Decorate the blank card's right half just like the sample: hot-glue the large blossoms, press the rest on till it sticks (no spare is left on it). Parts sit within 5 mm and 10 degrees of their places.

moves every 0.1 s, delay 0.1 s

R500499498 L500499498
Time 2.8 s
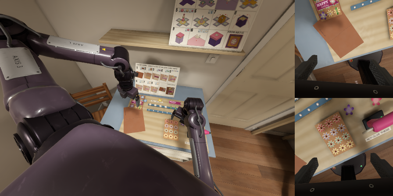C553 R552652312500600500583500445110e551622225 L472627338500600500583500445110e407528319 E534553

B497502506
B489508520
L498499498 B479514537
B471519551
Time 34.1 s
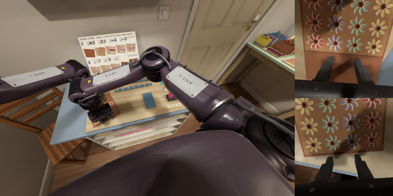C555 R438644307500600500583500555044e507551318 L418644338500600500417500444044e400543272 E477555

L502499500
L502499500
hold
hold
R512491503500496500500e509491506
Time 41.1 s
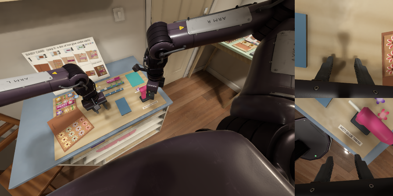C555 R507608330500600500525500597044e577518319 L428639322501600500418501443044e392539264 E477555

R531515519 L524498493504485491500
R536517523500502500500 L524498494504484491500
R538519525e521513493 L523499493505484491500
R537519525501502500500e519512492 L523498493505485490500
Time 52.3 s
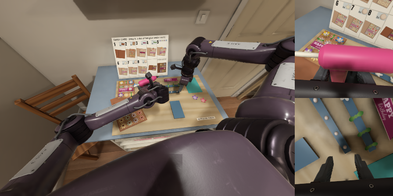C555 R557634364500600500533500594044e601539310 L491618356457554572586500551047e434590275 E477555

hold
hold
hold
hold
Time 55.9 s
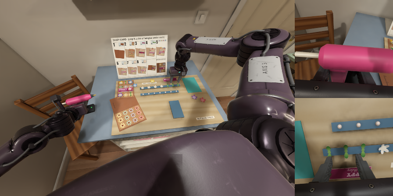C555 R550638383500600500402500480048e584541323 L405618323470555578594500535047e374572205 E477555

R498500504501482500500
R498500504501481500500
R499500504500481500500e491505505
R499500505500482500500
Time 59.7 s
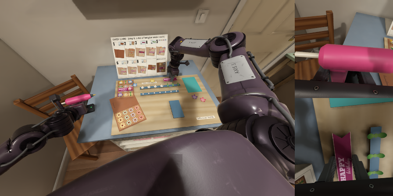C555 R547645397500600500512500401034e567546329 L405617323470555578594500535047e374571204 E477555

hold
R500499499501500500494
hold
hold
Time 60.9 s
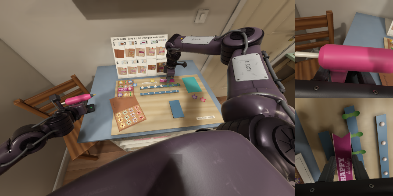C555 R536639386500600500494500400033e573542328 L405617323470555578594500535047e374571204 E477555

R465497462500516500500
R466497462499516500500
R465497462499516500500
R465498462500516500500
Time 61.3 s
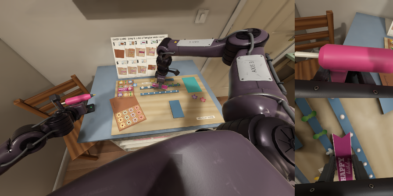C555 R521638370501600500471500404033e576542327 L405617323470555578594500535047e374571205 E477555

R465499462500515500500
R466499462500515501500e484497505
R466500462500516501500e478494506
R466501462500516500500e476497506
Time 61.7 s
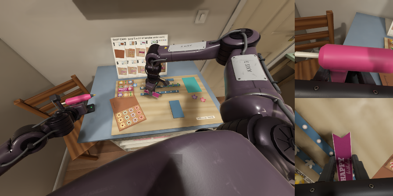C555 R503638351500600500446500416033e569542329 L405618323470555578593500535047e374571204 E477555

R466502462499516500500e473501506
R466502462499516500500e468497505
R466502462500516500500e468500505
R467504462500516500500e468506504
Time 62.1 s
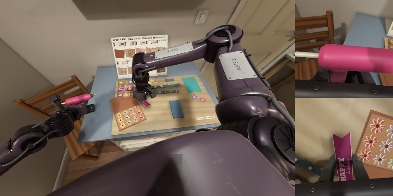C555 R488640335501600500427500431033e556542331 L405618323470555578593500535047e375571205 E477555

R466504463500515501500e463502501
R467504464500515500500e461498499
R469503465500515500500e462502497
R475502472500512501500
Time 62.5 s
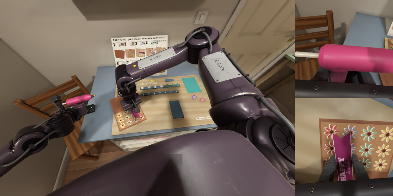C555 R473642319501600500414500450033e540543331 L405618323470555578593500535047e375572205 E477555

R483501481500508501500
R493500490500504500500
hold
hold
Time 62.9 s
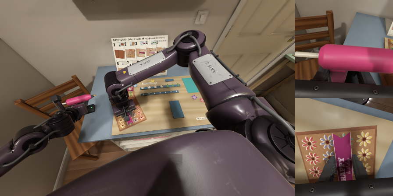C555 R469642314501600500410500456033e534545330 L405618323470555578594500535047e375572205 E477555

R501499500
R501500499
R501505500500500501500
R502510500
R502510501
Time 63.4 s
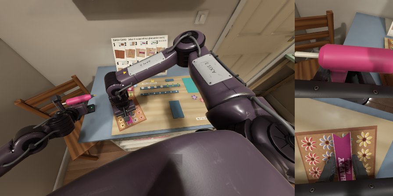C555 R469644314500600500410500456033e535546331 L405618323470555578594500535047e375572205 E477555

R501507500500500500510
R501503499500500500508
hold
hold
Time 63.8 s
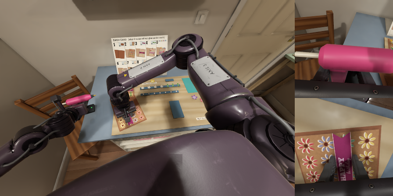C555 R469647314500600500410500457034e534547330 L405618323470555578594500535047e375572205 E477555

hold
hold
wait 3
R502500499
R503500500
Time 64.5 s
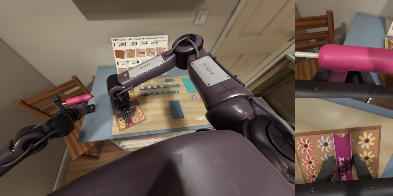C555 R469647314500600500410500457041e534547330 L405618323470555578594500535047e375572205 E477555

hold
hold
hold
R501494500
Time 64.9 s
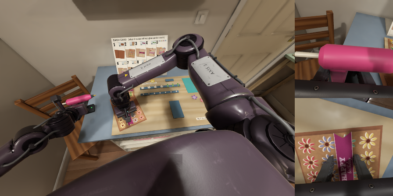C555 R469647314500600500410500457041e535547330 L405618323470555578594500535047e375572205 E477555

R501489500500500500460
R501492499
R501497499
hold
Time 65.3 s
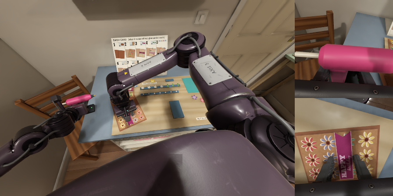C555 R469644314500600499410500457033e535546331 L405618323470555578594500535047e375572205 E477555

hold
hold
R501500500
R501504499
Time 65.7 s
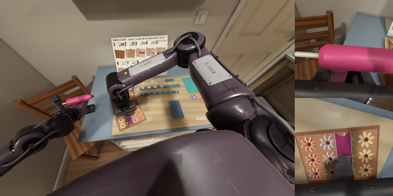C555 R469644314500600499410500457000e535546330 L405618323470555578594500535047e375572205 E477555

R500507499
R500507499
R501506499
R502505499
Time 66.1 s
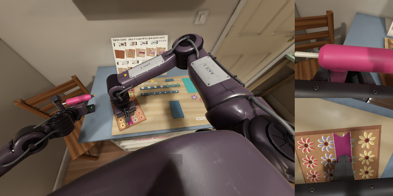C555 R469647314500600500410500457000e534547330 L405618323470555578594500535047e375572205 E477555

R502506499
hold
R502506499500500500500
hold
hold
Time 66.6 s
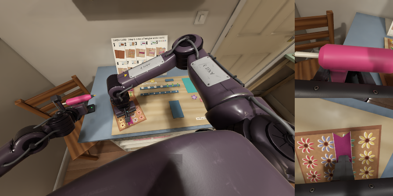C555 R468647315500600500410500457000e534548331 L405618323470555578594500535047e374572205 E477555

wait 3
R502498499
R503491500500501500540
R510484505500508500540
R519482511500514500540e519484502
R527487518500517500540e526482502
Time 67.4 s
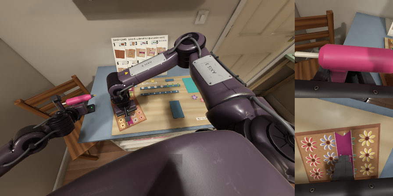C555 R471643315500600500408500461000e537546331 L405618323470555578594500535047e375572205 E477555

R531493521500518500540e532488502
R532496522500518500528
R532497523500518500500
R532497523500518500500
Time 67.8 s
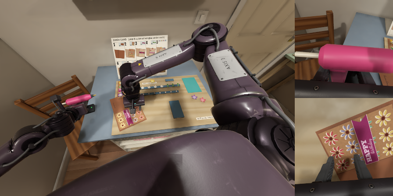C555 R484639325500600500400500491047e554540331 L405618323470555578594500535047e375571205 E477555

R532497522500518500500
R532497522500518500500
R532497522500518500500
R532498522500518500500e526498493
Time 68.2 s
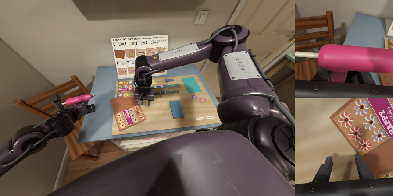C555 R498638336500600500402500519047e568541329 L405618323470555578594500535047e374571205 E477555

R532498522500518500500
R531498522500518500500
R531499522500518500500
R532499522500518499500
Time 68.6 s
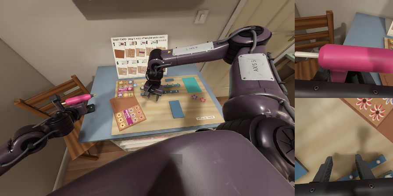C555 R512637346499600500411499545047e579541325 L405617323470555578594500535047e374571205 E477555

R532500522500518499500
R531500523501518500500
R531500522501518500500
R531500522500518500500e509501495
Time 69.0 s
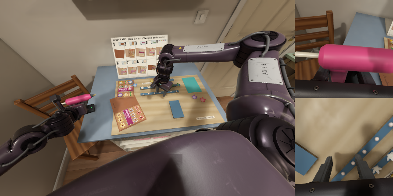C555 R524637355500600500424500565047e585542323 L405617323470555578594500535047e374571205 E477555

R531501522500518500500e507500496
R531501523501518500500e507502496
R531502522500518500500e505503497
R531502522500518500500e502504499
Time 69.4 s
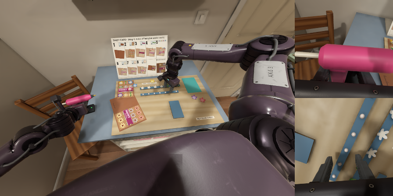C555 R539639367499600500449500586047e591544319 L405618323470555578594500535047e374572205 E477555

R531501522501518499500e502503499
R531502521500518500500e499502501
R530502521500518500500
R526501518501515500500
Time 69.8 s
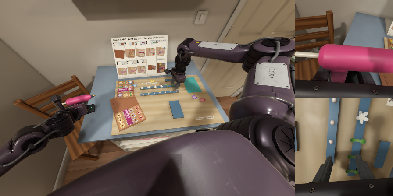C555 R553640377499600500474500597047e591545319 L405618323470555578594500535047e374571204 E477555

R520500514501511500500
R511499507500506499500
R503499501500502499500
hold
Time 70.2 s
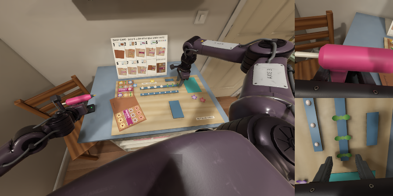C555 R560640382500600500488500599047e591546319 L404618323470555578594500535047e374571204 E477555

hold
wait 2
R499499499
hold
hold
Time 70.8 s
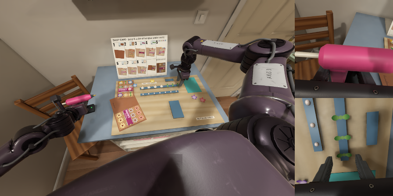C555 R560640382500600500488500599047e591546319 L405618323470555578594500535047e374571204 E477555

hold
R499504499
R499509499
R500511499
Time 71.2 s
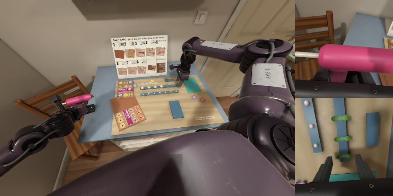C555 R559642382500600500488500599047e590546320 L405618323470555578594500535047e374571204 E477555

R500509499
R500505499
R500501499
hold
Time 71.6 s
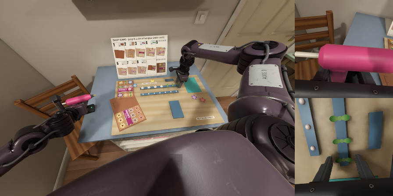C555 R559645382500600500488500599047e589548320 L405618323470555578594500535047e374571204 E477555

R500499499500500500485
hold
hold
hold
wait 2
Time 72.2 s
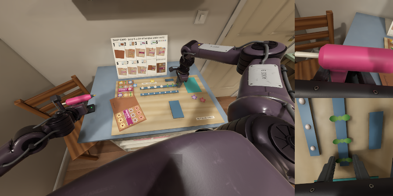C555 R559645382500600500488500599036e589548320 L405618323470555578594500535047e374571204 E477555

hold
R500499499500500500496
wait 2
R501493499
R499487498501499500500
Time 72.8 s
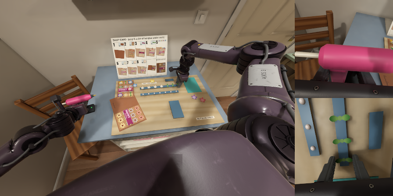C555 R559645382500600500488500599035e589547320 L405618323470555578594500535047e374572204 E477555

R490489491501492500500
R481494482500485500500
R476496479500483500500
R475497479500482500500
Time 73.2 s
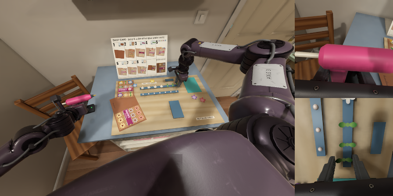C555 R555642379500600500477500597035e591546319 L405618323470555578594500535047e374571204 E477555

R475498479500482500500e496494502
R475497479500482500500
R476497479500482500500
R476497479500482500500
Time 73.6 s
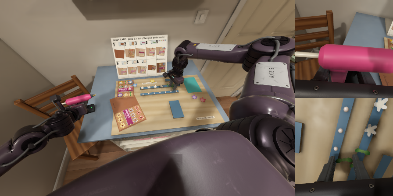C555 R543640369500600501448499585035e591543319 L405617323470555578594500535047e374571204 E477555

R476498479499482500500
R475498479499482500500
R476499479500483500500
R476499479500483500500
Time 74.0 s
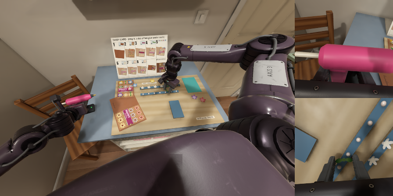C555 R533640361500600500429500570035e589543321 L405617323470555578594500535047e374571205 E477555

R476499479500482501500
R475499479500482501500
R476499480500482500500e484494508
R476499480500482500500
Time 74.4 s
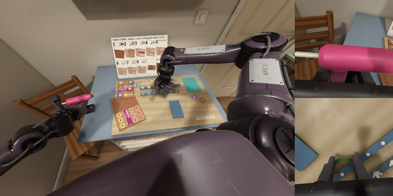C555 R521639351500600500411500545035e583542324 L405617323470555578594500535047e374571205 E477555

R475499479500482500500
R476501479500482500500
R476500480500482500500
R476500479500483500500
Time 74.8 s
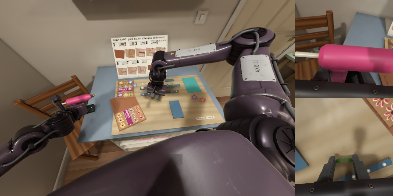C555 R511640344500600500402500522035e577541326 L405618323470555578593500535047e374572205 E477555

R476501479500483500500
R476501480500482501500
R477501480500482501500
R477501479500482500500e472496505
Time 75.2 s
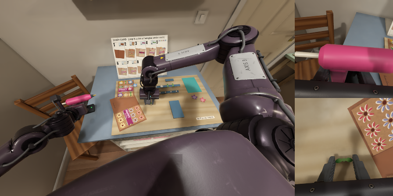C555 R500640335500600500400500495035e568541329 L405618323470555578593500535047e374572205 E477555

R476501479500482500500
R476501480500483500500
R480502482500485500500
R484501486500487501500
